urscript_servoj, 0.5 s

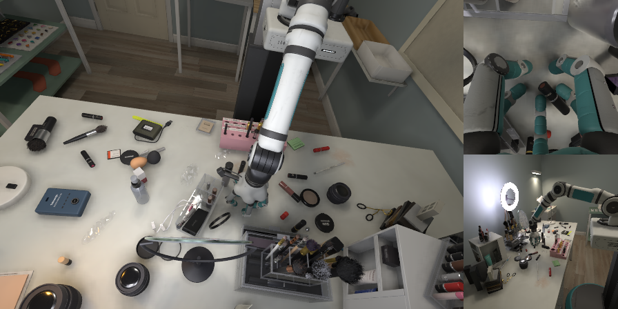R joints 11 67 73 0 40 -120, 679 -122 15, 0 0 -100, -34 94 0, 48, tips 0 -32 147, 30 -10 147, 18 26 147, -19 26 146, -29 -9 146. Torso joints 720. Base. Camera 980 -241 661, -60 8 -80, -6 99 14
servoj([0.1939, 1.1617, 1.2794, -0.0054, 0.7006, -2.1025])
rq_move(178)
set_thumb([0.000, -0.032, 0.147])
set_index([0.030, -0.010, 0.147])
set_middle([0.018, 0.026, 0.147])
set_ring([-0.019, 0.026, 0.146])
set_little([-0.029, -0.009, 0.146])
set_torso([0.720])
set_base([0.000, 0.000, 0.0000])

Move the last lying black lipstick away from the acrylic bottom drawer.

servoj([0.1802, 1.0883, 1.3430, -0.0142, 0.7064, -1.9040])
rq_move(179)
set_thumb([0.000, -0.031, 0.147])
set_index([0.030, -0.010, 0.146])
set_middle([0.018, 0.025, 0.147])
set_ring([-0.018, 0.026, 0.147])
set_little([-0.030, -0.009, 0.146])
